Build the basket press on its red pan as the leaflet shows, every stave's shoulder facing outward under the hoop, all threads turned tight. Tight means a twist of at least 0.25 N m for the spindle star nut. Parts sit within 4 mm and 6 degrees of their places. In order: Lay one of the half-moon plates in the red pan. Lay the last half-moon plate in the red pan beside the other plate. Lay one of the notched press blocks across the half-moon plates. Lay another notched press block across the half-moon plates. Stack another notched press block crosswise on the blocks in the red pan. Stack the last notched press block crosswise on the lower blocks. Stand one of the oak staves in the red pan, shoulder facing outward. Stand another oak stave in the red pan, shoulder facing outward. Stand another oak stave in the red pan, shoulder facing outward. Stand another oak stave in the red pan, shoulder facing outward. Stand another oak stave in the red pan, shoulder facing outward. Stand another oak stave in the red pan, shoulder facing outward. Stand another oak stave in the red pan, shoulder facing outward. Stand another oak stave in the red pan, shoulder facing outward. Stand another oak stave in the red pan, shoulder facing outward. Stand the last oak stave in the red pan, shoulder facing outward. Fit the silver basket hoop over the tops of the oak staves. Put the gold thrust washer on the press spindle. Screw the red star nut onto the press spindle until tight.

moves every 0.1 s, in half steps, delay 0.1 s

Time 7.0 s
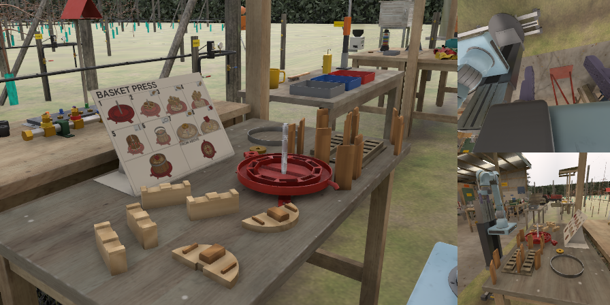C519 R639515481500600500560500580072e615459403

hold
R486500504499500499500
R467502510497498495500
R442504518494496492500
R422504524492494488500
R411504528491492486500
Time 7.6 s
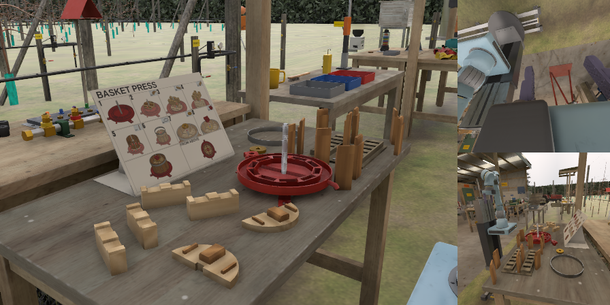C519 R628516485506600496557500582072e612459406

R404506530491492486500
R404506530491494486500
R401506530489494485500
R404506530491492486500
R404506530492492485500
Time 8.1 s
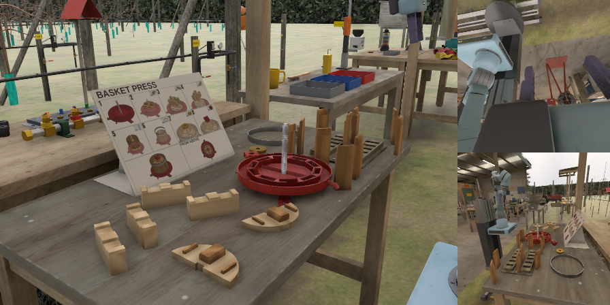C519 R602517493520597488552500586072e606463419

R402504528492492485500
R404506530492492485500
R407506529492494485500
R411504528492494485500
R426504523494494489500
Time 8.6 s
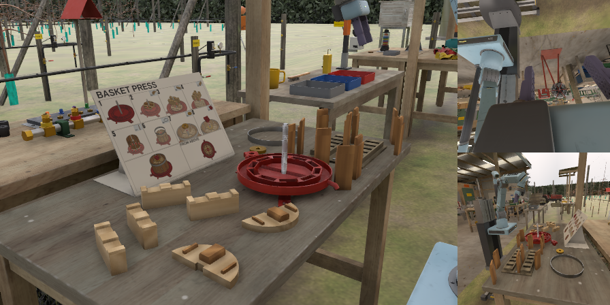C519 R577518501534592483546500589072e592472435

R447504517495496493500
R471502509
R489500503499500499500
R500500500
hold
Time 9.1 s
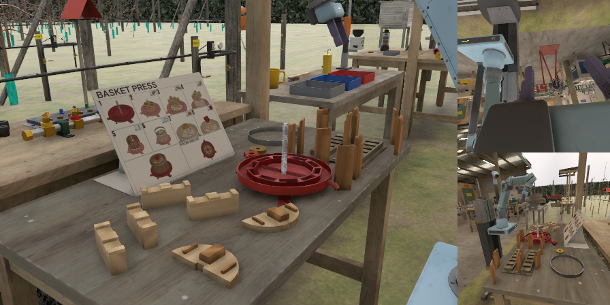C519 R569519503538591481544500590072e585477440

hold
R499502499500500500469
R491518489503502503500
R480540477505506507500e519486488
R471560463505510512500
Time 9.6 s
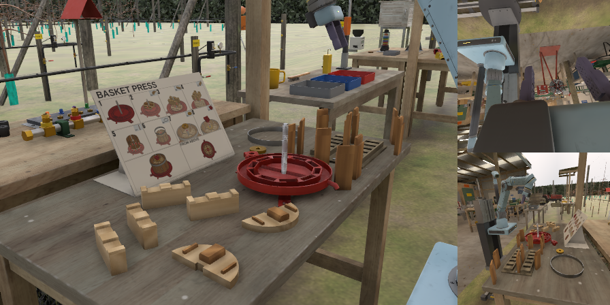C519 R567523501535592482546500589048e587476439

R462576455508514515500
R456584450509516516500
R455584452509516516500
R455586452511514515500
R455586452512514516500
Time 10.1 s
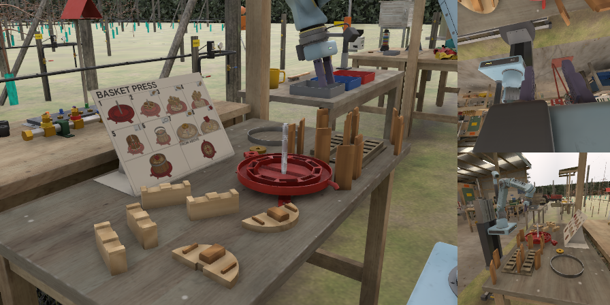C519 R555545488520597486558500582041e590471432

R455586452512516516500
R456586453511516515500
R456584453512514513500
R456584453514514515500
R455586452514516515500
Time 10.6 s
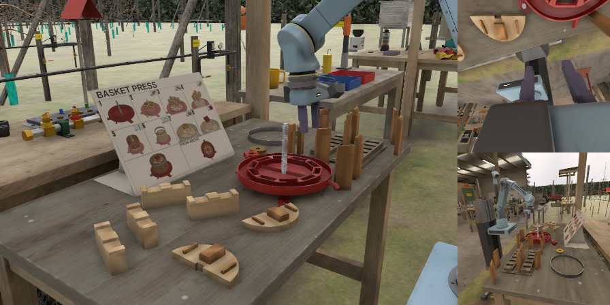C519 R543569475505600495568500573041e587471430

R456586453515516513500
R456586453515514513500
R458584451515514513500
R459580456513514512500
R461576457512514511500
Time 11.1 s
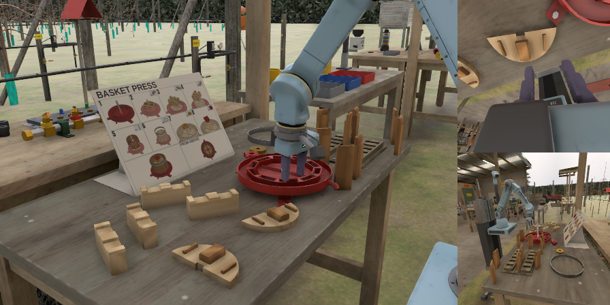C519 R531594461493599509579500562041e573475430

R470560468510510509500
R479540479509508505500
R491518489
R496504496501500501500
hold
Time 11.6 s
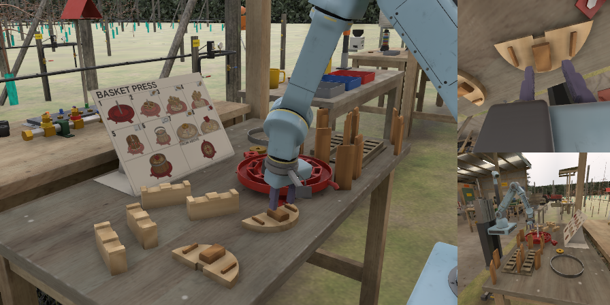C519 R527601457490598514581500558041e562479427

hold
hold
R500518500501500501500
R500534500
R501534501
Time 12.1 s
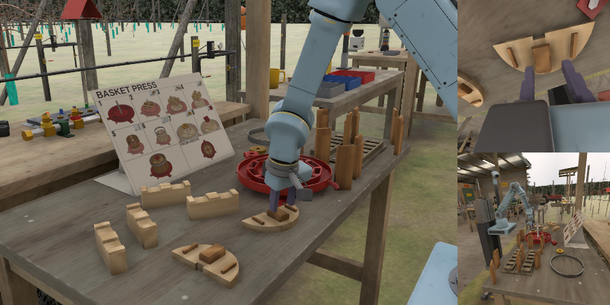C519 R527605457489598515581500558041e559481427

R506522502
R504510501
R501504501
hold
R500500500500500500460
hold
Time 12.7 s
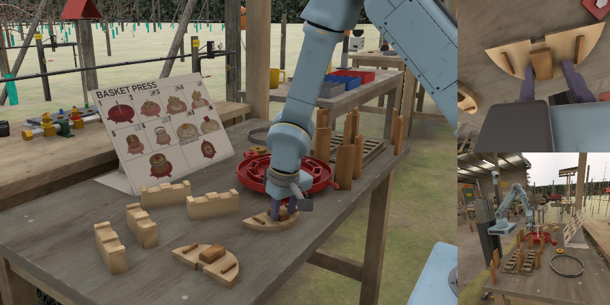C519 R527608458489598515581500558041e557483429

hold
hold
hold
hold
hold
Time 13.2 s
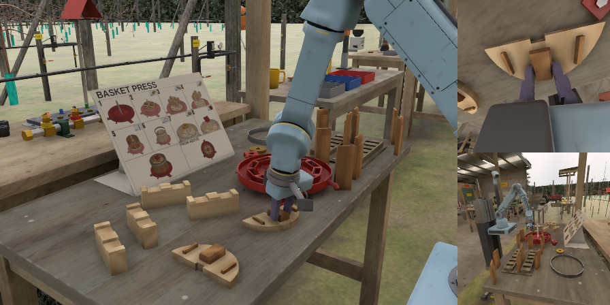C519 R527608458489598515581500558027e557483429

hold
R500476503500502500500
R500450508500506500500
R502430531500522500500
R500428557500538500500
R500450581500554500500e520494510
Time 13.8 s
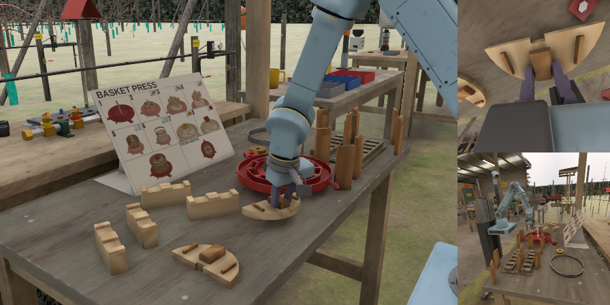C519 R528595464492598516589500545027e565477426

R503476593500564500500
R502492600500568500500
R501494598500568500500
R501496598501568499500
R501496598501568499500
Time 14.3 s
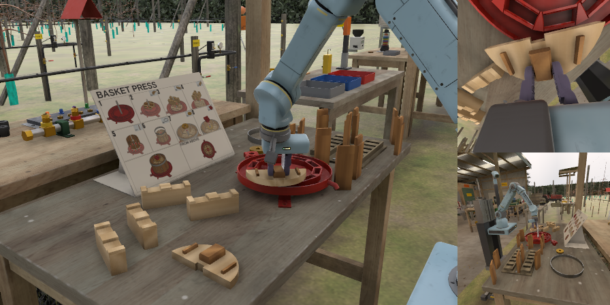C519 R528591488502598517599500490027e560484434

R501496595501566501500
R504498589501562501500
R502510564500544500500
R500522533500524500500
R501518511
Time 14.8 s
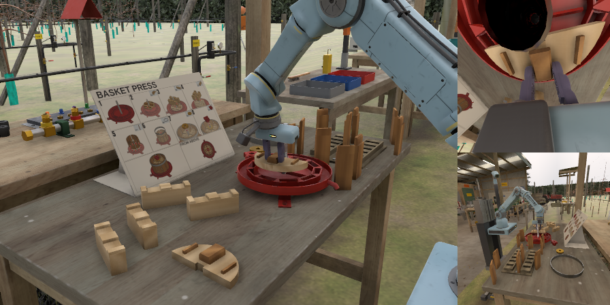C519 R529592509510598514581500442027e554496443

hold
hold
hold
hold
R506506505
R512514511501498499500
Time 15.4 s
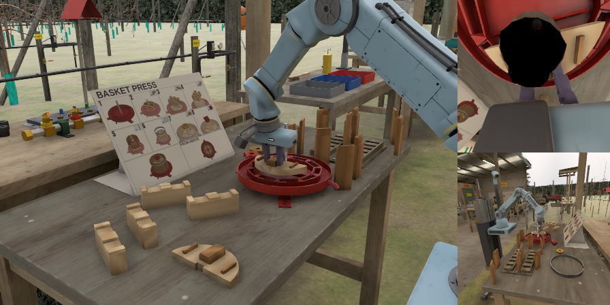C519 R529594510510598514580500440027e554497443

R510520509
R503522503
R500522500
R500520500
hold
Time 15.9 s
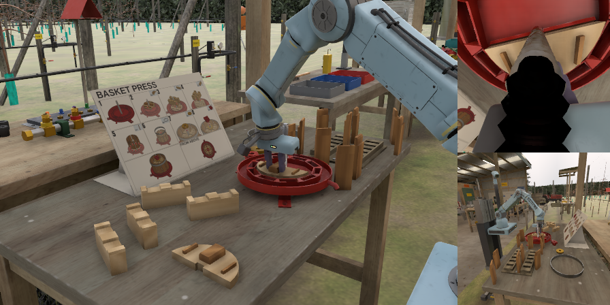C519 R531600511511598515581500441027e553500445

R500504500
hold
hold
R500502500500500500510
hold
R500500500500500500507
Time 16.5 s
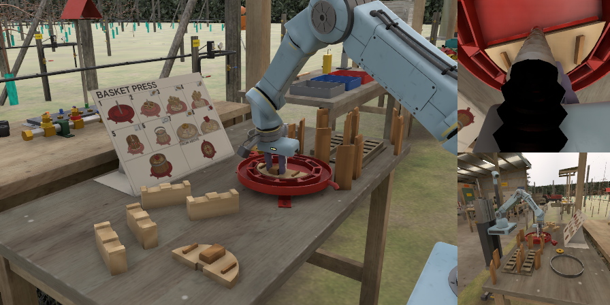C519 R531601511511598515580500441036e553500446

hold
R500500500
hold
hold
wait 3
R499480501
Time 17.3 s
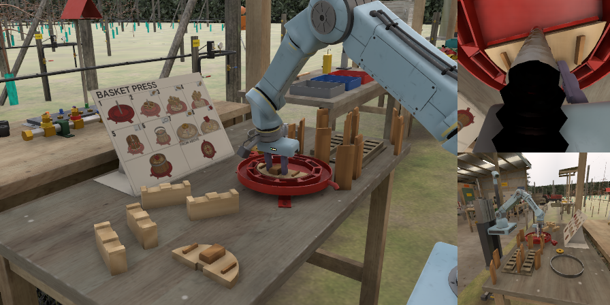C519 R531601511511598515580500441035e553500446

R493464496
R481464467499500501500
R469478435496502502500
R461488412495502503500
R456496402496502504507e490470451
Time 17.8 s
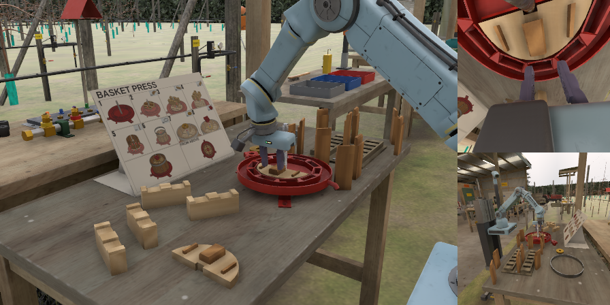C519 R523594497509599512580501440035e552493437

R453500396496504504500
R456500396495504503500
R454500398495502503500
R453500396495502503500
R454500398495502503500
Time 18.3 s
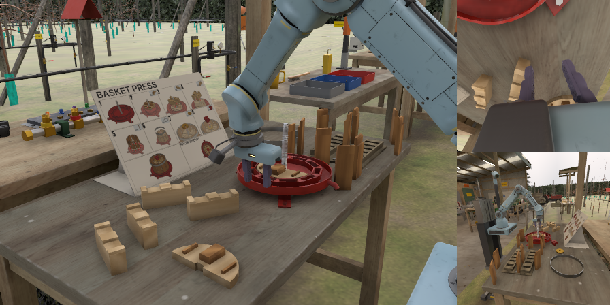C519 R512594472506599509578501438042e548487423

R456502396495504503500
R454500398495504503500
R453500399495502503500
R453500396496502504500
R454502398496502504500
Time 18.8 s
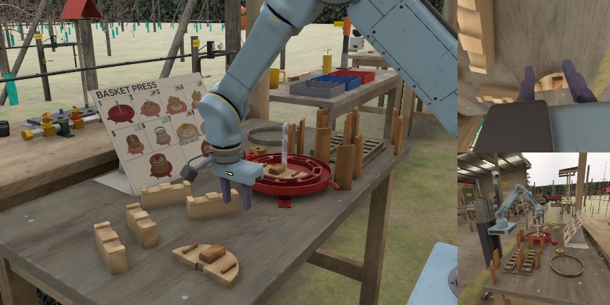C519 R499594444503600504576501435042e543484408

R459510407495502503500
R466522421495502503500e482508476
R477534450497502503500
R489538477
R497526495
